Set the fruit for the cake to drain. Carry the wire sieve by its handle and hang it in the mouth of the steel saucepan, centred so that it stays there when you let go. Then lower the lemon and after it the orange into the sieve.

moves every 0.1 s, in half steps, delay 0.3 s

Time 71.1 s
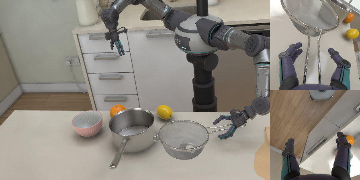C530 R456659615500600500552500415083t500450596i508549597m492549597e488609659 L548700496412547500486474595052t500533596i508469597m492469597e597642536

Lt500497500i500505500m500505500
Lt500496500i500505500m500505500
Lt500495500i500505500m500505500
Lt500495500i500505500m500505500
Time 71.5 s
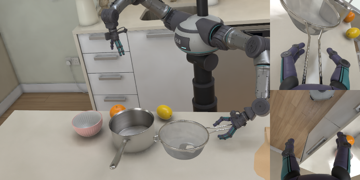C530 R456659615500600500552500415083t500450596i508549597m492549597e488609659 L548701497412547500486474595042t500529596i508476597m492475597e597643536

Lt500495500i500505500m500506500
Lt500495500i500505500m500506500
Lt500495500i500505500m500506500
Lt500495500i500505500m500506500
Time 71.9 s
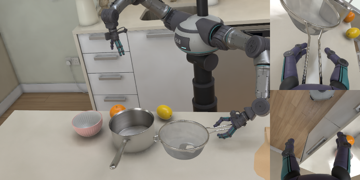C530 R456659615500600500552500415083t500450596i508549597m492549597e488609659 L548701497412547500486474595033t500525596i508480597m492480597e597643536

Lt500495500i500506500m500506500
Lt500495500i500506500m500506500
Lt500495500i500506500m500506500
Lt500495500i500506500m500506500
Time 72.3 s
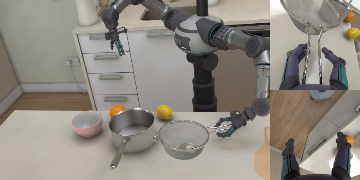C530 R456659615500600500552500415083t500450596i508549597m492549597e488609659 L548701497412547500486474595020t500518596i508487597m492487597e597643536

Lt500495500i500506500m500506500
Lt500495500i500506500m500506500
Lt500495500
Lt500495500m500502499
